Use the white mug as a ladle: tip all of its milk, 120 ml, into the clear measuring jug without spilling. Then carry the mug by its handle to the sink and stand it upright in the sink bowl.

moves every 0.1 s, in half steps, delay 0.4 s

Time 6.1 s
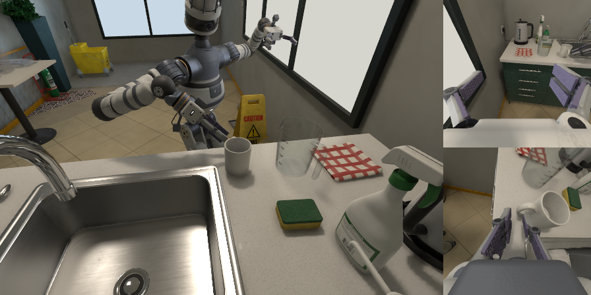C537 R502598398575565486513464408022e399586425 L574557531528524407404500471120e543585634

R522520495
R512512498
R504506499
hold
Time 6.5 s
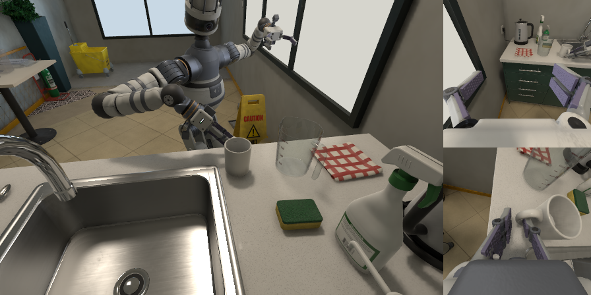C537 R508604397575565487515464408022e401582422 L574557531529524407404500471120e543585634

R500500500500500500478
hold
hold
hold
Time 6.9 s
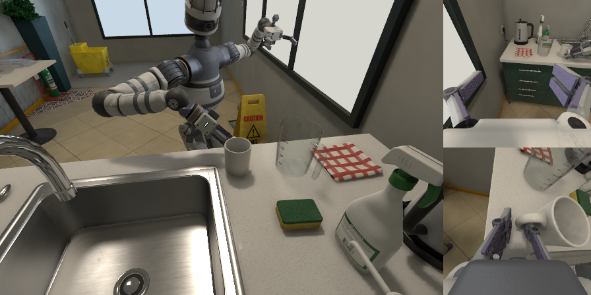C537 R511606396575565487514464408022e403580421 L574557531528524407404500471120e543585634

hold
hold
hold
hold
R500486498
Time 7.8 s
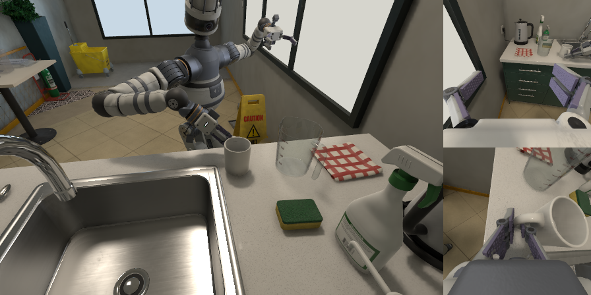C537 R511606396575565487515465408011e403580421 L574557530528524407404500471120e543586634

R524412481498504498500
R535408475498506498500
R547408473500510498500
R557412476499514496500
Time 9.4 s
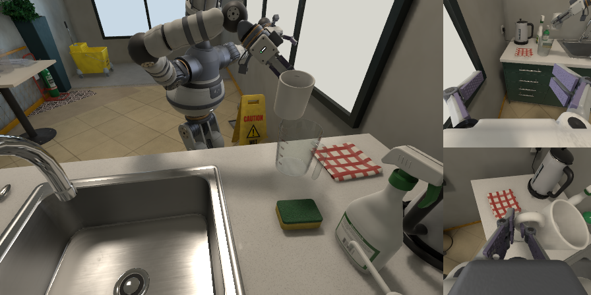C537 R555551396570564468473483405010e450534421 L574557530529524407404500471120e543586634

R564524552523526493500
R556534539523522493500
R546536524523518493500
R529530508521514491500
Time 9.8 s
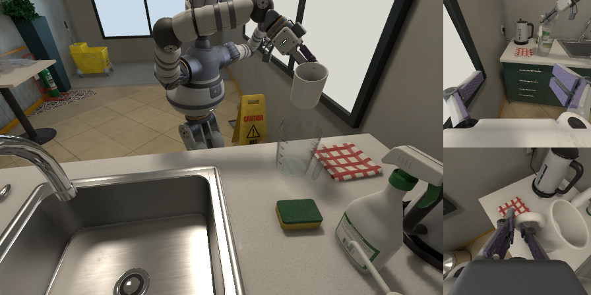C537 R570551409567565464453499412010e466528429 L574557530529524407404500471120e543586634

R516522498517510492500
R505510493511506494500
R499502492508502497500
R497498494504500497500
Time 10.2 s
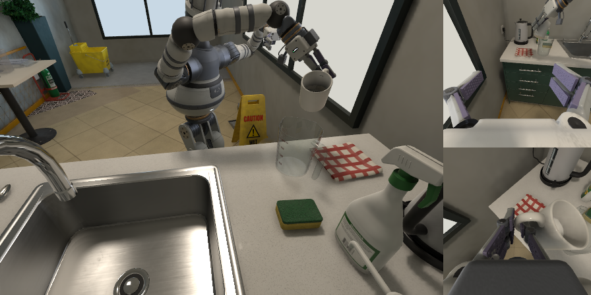C537 R580558414565568466442516420010e476530433 L574557530529524407404500471120e543586634

hold
hold
R498498500
hold
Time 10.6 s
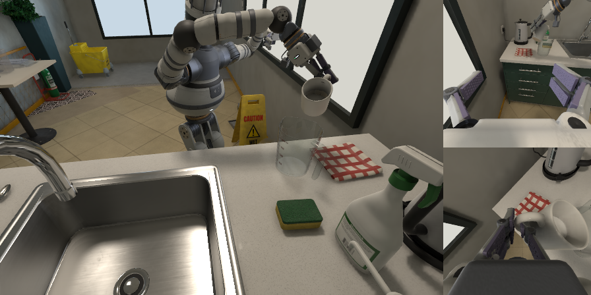C537 R581559413567568469441524423010e476531432 L574557530528524407404500471120e543586634

hold
R492490489503502490500
R485484478507502479500
R478480473510502472500e446516461
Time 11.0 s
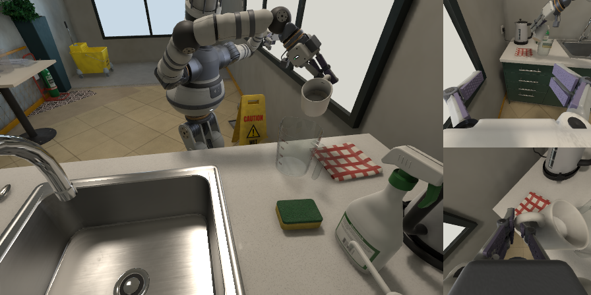C537 R581559413567567469441524423010e475531431 L574557530528524407404500471120e543586634

R478482473510500470500e444520461
R483484478510500472500
R488486484511500478500
R490488487514500484500
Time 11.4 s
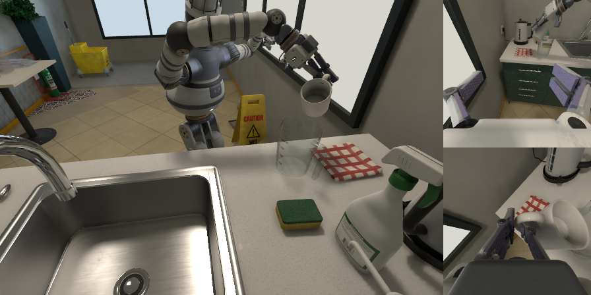C537 R579557409575559471444535425010e468532426 L574557530528524407404500471120e543586634

R493490491514500488500
R493490491514500488500
R493492491514500488500
R493492491514500488500
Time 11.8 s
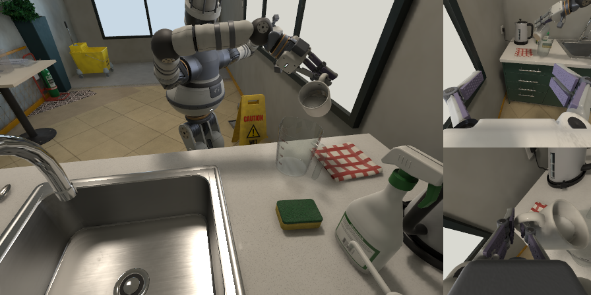C537 R576555406584549476451549428010e461535422 L574557530528524407404500471120e543585634

R491492491513500490500
R491490491513500490500
R491490491514500488500
R490492489514500488500
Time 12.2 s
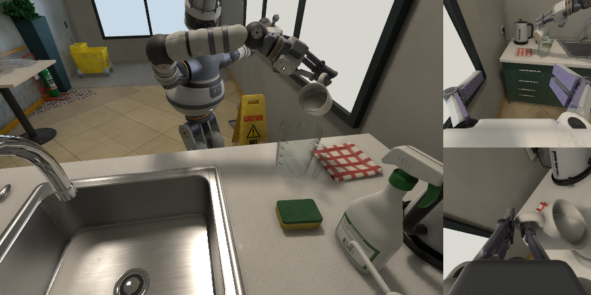C537 R575553403589543481456563435010e457539419 L574557530528524407404500471120e543585634

R490492487514500488500
R490492489515500490500
R490490489514500488500
R490492489514500488500
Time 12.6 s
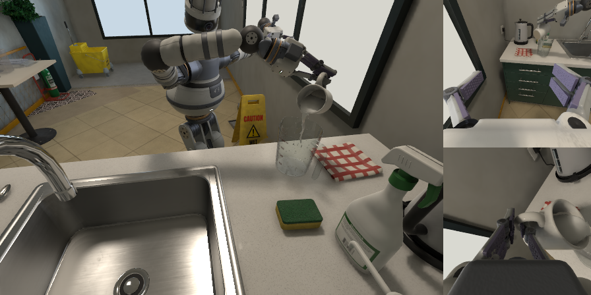C537 R573552402591538485461571442010e454541417 L574557530528524407404500471120e543585634

R490494487514500488500
R490494485515500490500
R488492486514500488500
R488494486514500488500
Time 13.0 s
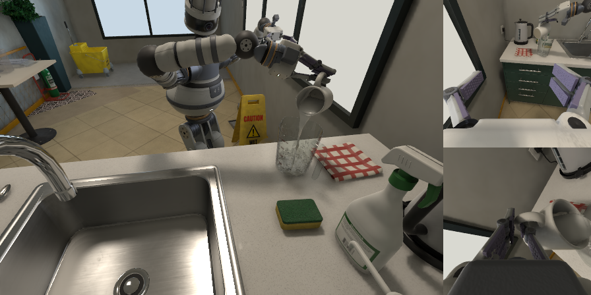C537 R571550399594531489468580450010e451544415 L574557530528524407404500471120e543585634

R486494484514500488500
R485494482516500488500
R485492480518500485500
R483492478522500483500
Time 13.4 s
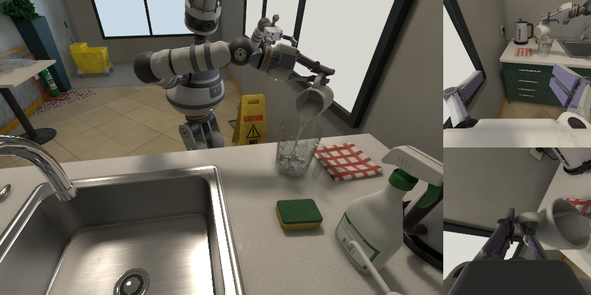C537 R569549396597523492476588460010e448549412 L574557530528524407404500471120e543585634

R478494473525500480500
R475494469527500480500
R475494467527500478500
R478494471524502481500
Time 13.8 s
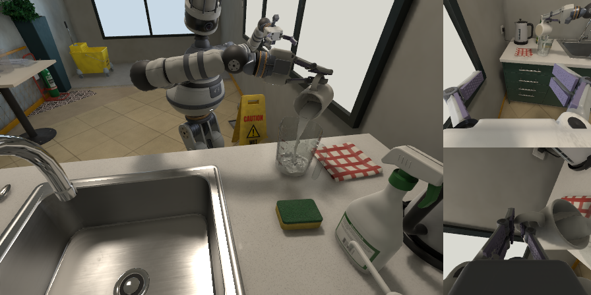C537 R566548392599514495485595472010e445555411 L574557530528524407404500471120e543585634

R480496475520502485500
R488496488511500490500
hold
R500500500502500498500
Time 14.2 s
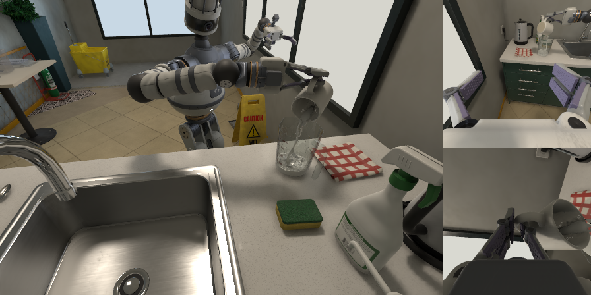C537 R561547385600500496499600491010e441564409 L574557530528524407404500471120e543585634

hold
hold
hold
hold
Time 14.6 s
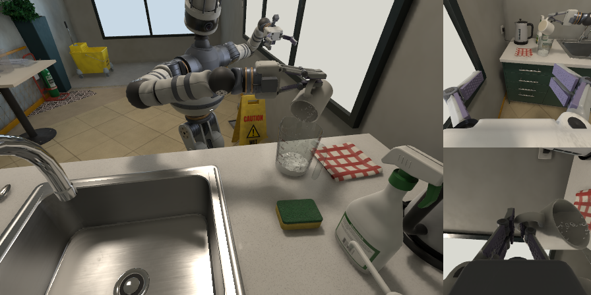C537 R559547384600496496504600496010e440566408 L574557530528524407404500471120e543585634

hold
R500498502
R503498504
hold
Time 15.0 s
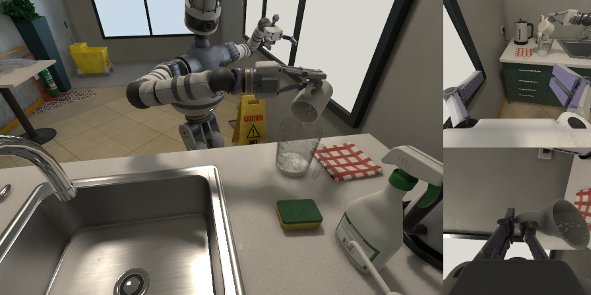C537 R559547384600496496504600496009e440566408 L574557530528524407404500471120e543585634

R500498502
hold
hold
hold
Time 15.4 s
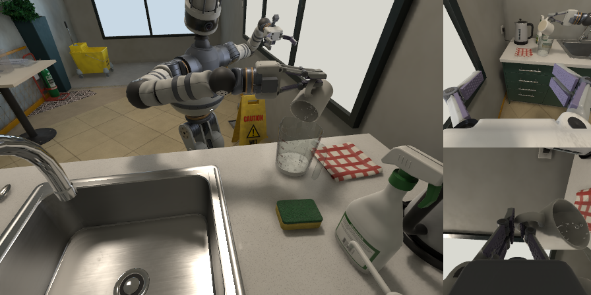C537 R559547384600496496504600496009e440566408 L574557530528524407404500471120e543585634

hold
hold
hold
R507498509493500505500
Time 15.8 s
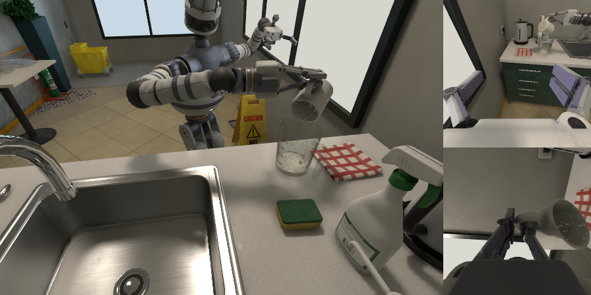C537 R559547384600496496504600496009e440566408 L574557530528524407404500471120e543585634

R515500518486500512500
R520500527480498517500e513470504
R520502529476498517500e515466506
R525504533473500520500e519462507
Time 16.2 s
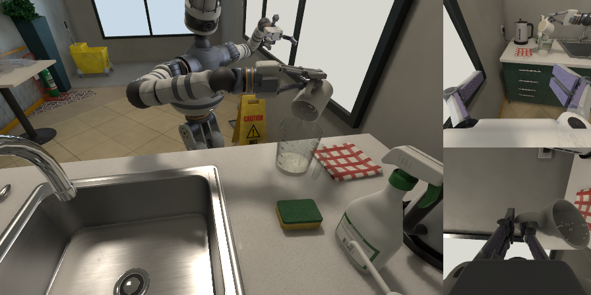C537 R559547384600497496503600496009e440566408 L574557530528524407404500471120e543585634

R525502535471500520500e520456511
R525508535471500524500
R523504533471500522500
R514504526471500524500
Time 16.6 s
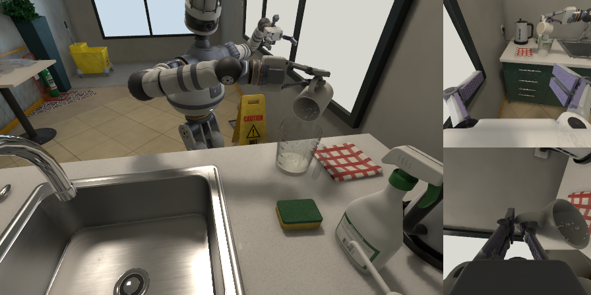C537 R564547389600508496492598480009e443560409 L574557530528524407404500471120e543585634

R498498516471500526500
R460482491478502527500
R425472468484504531500
R404474451492504531500
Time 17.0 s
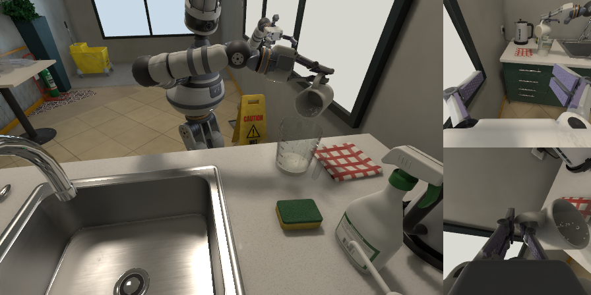C537 R569549396597523493476588460010e447550412 L574557530528524407404500471120e543585634

R401484443499508533500e472492504
R407502440504510532500
R407516438507512533500
R409530440507514533500
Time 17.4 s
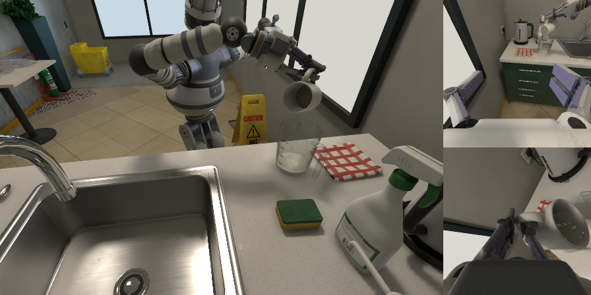C537 R559545393590541486458575449010e446544415 L574557530528524407404500471120e543585634

R411540440507516533500
R415550441507516533500
R415556443507516533500
R418562445506516531500e495510495
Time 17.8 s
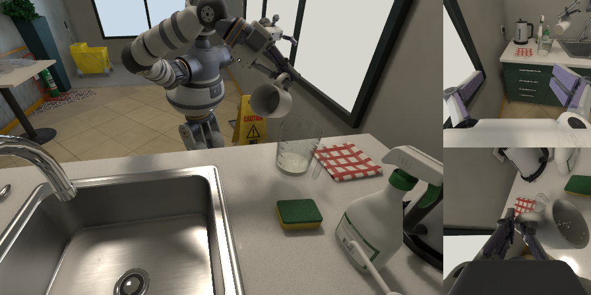C537 R537547380575564481436562455010e440542416 L574557530528524407404500471120e543586634

R420566449504516532500e497514492
R422572448504518532500
R422570450502518530500
R423576454502518532500
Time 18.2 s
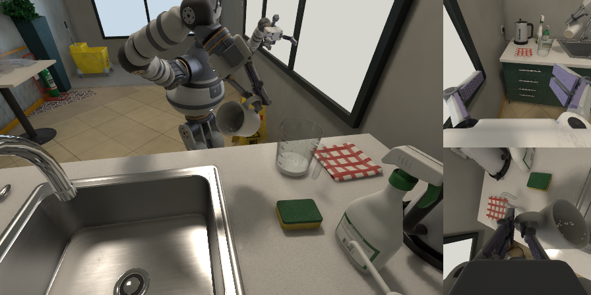C537 R522557369559578477421550465010e438542416 L574557530528524407404500471120e543586634

R423576456500518530500
R425574456498518531500
R423576456498518529500
R425574458496520529500
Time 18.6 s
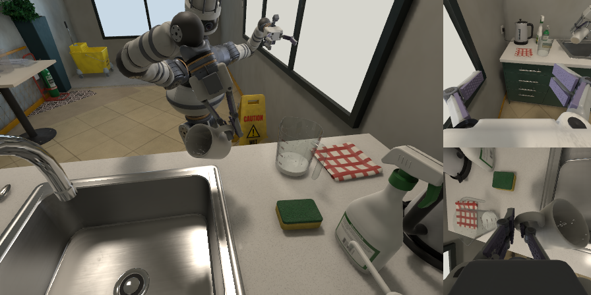C537 R506571359538588473408532476010e436545415 L574557530528524407404500471120e543585634

R424576460496520529500e495526491
R424574462494520527500e493526491
R424574462494520527500e495528493
R424570462491520525500
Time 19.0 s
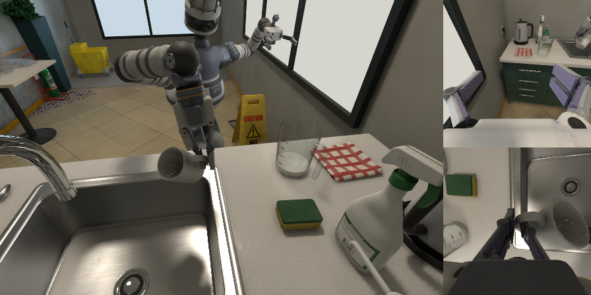C537 R488588349513594468401511490010e434549413 L574557530528524407404500471120e543585634

R422574463490520528500
R420574463489520526500
R420572465488520526500
R418570465487520524500
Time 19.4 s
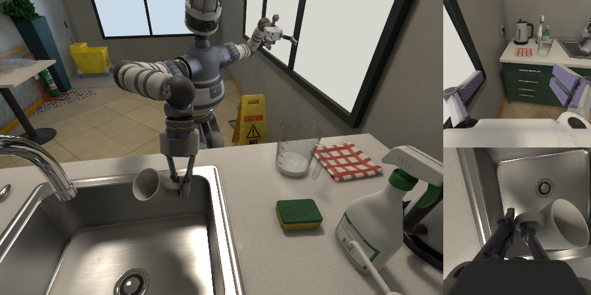C537 R475602342494593464400494502010e433554412 L574556531528524407404500471120e543586634

R419568467485520524500
R419566467483520525500
R419566469483520523500
R419564471483518521500
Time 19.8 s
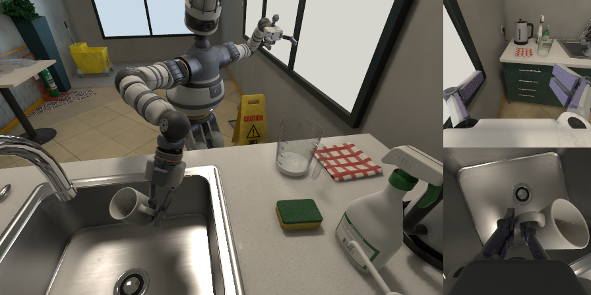C537 R456619333470586459405476519010e434560410 L574557530528524407404500471120e543585634

R426558474483516521500
R437554481486512518500
R447550485488510514500
R462546489491508509500
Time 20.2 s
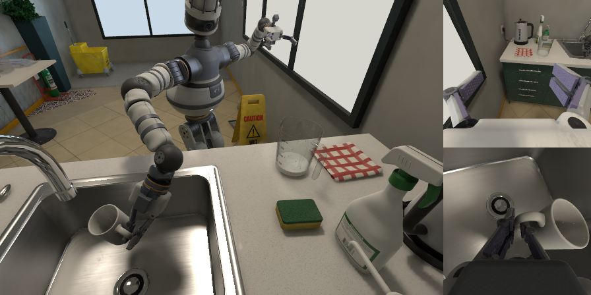C537 R441631327453576456412466534010e436565409 L574557530528524407404500471120e543585634

R475542493493504507500
R490534499497502505500
R497524505
R503512506
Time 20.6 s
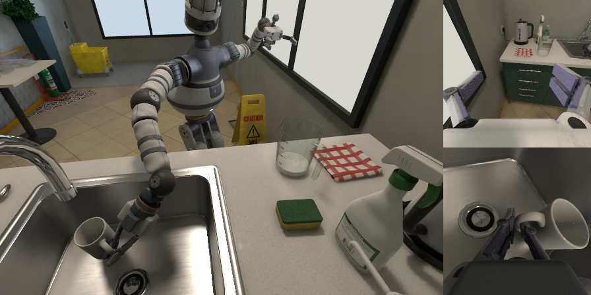C537 R428643322441565453420461546010e443576408 L574557530528524407404500471120e543585634

hold
R500502502
hold
hold
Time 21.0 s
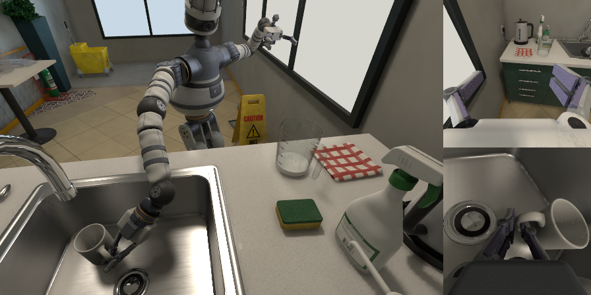C537 R427648322439563452421460547010e445581408 L574557530528524407404500471120e543585634

R500498500 L498498500
hold
hold
hold
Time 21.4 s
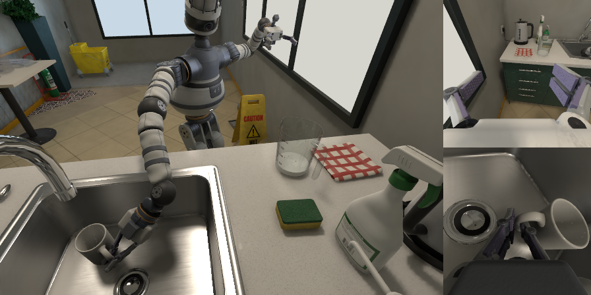C537 R427648323439563452422460547010e445581408 L574557531528524407404500471120e543585634

R500500500500500500512
hold
hold
hold
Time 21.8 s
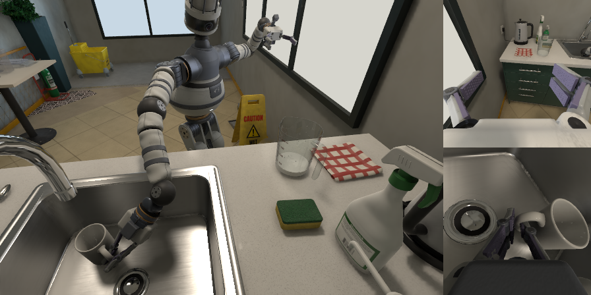C537 R427648323439563452421460547010e445581408 L573557531528524407404500471120e543585634

hold
hold
R502500502
R505500507
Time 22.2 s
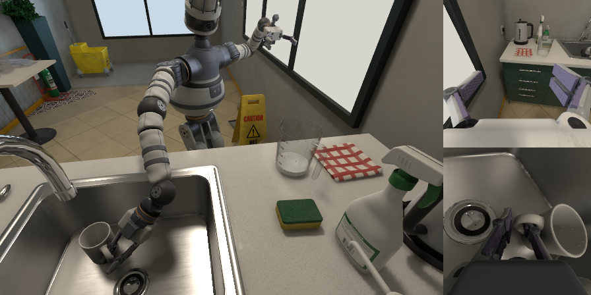C537 R427648323439563452421460547022e445581408 L574557531528524407404500471120e543585634

R510498511
R514490514
R521480517
R529468522
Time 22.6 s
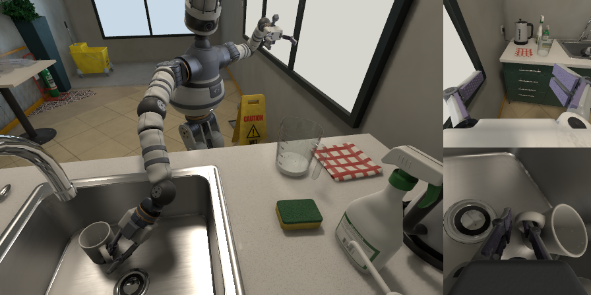C537 R427648323439563452421460547022e445580408 L574557531528524407404500471120e543585634

R532452524
R527426520
R518404512500500500540
R510390503500500500540e471452508
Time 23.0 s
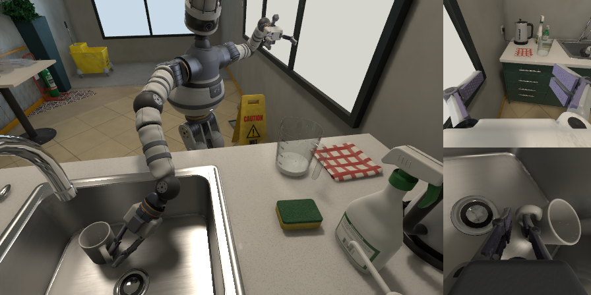C537 R431644327439563452421460547022e443574408 L573556531528524407404500471120e543585634

R502390500500502502540e473462510
R496390503500502502540
R491392509500502502540
R491396519500502502540
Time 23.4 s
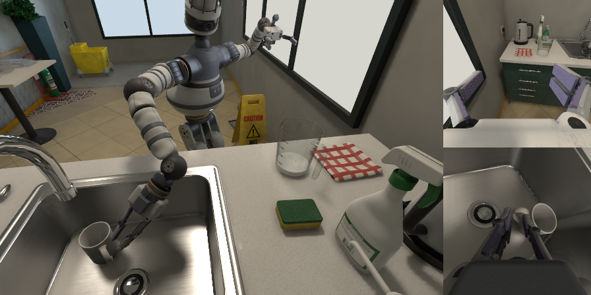C537 R436626329440564451421461547022e437563409 L574556531528524407404500471120e543585634

R491408523500502502529
R494428517
R495450507
R498472502
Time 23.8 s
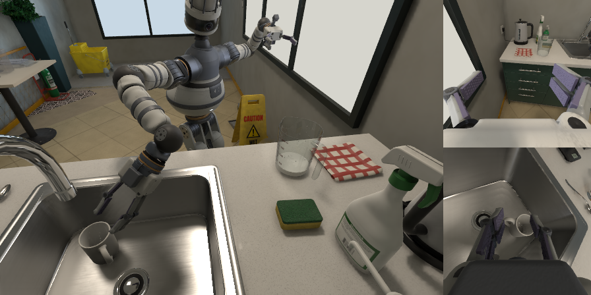C537 R435605331440564452421461547062e430555412 L574556531528524407404500471120e543585634

hold
hold
hold
hold
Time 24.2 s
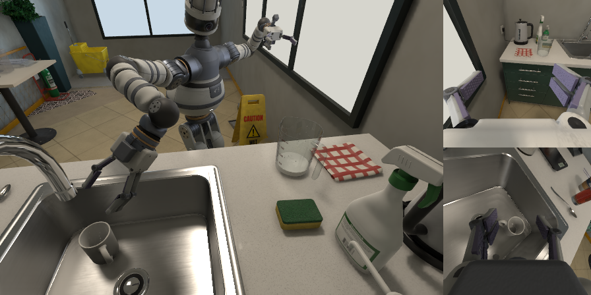C537 R434593334439563452421460547080e428551414 L574557531528524407404500471120e543585634

hold
hold
hold
R500502498
